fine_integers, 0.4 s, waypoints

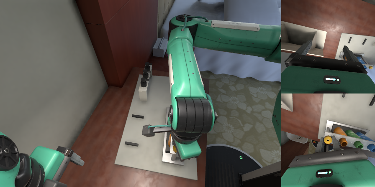R 428 63 945, 0 0 -100, 45 -89 0, 27. L 663 253 1062, 0 0 -100, 0 -100 0, 110. Camera 472 228 1414, 22 -59 -78, -96 -26 -7
42790,6334,94475,-30507,-7314,-40,2685,66263,25279,106154,-31409,-17,36,11000

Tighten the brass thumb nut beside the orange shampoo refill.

42763,6344,94464,-30744,6467,34,0,66237,25276,106171,-31402,-17,16,11000
